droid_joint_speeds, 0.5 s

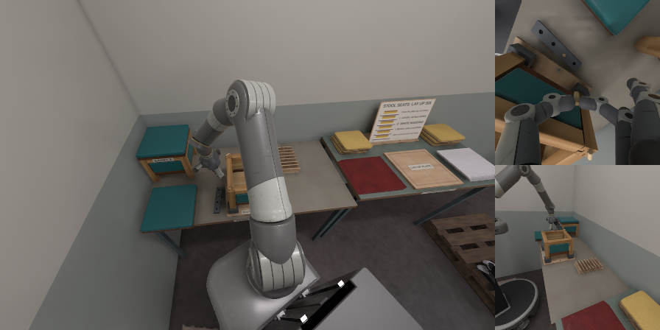R joints 22 43 27 104 -56 45 11, 629 -52 197, 10 -15 -98, 98 19 7, 3, tips 0 -15 157, 30 95 176, 0 11 159, -30 94 176. Torso joints 863. Base. Head -32 49. Camera 7 116 970, 56 -34 -75, -52 -85 0

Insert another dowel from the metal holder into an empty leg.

[0.43, -0.29, 0.13, -0.03, 0.21, 0.26, -0.55, 1.00, 0.000, 0.000, 0.000, 0.000, 0.000, 0.000, 0.000, -0.003, -0.002, 0.000, 0.000, 0.000, 0.001, 0.000, 0.000, 0.000, 0.00, 0.00]
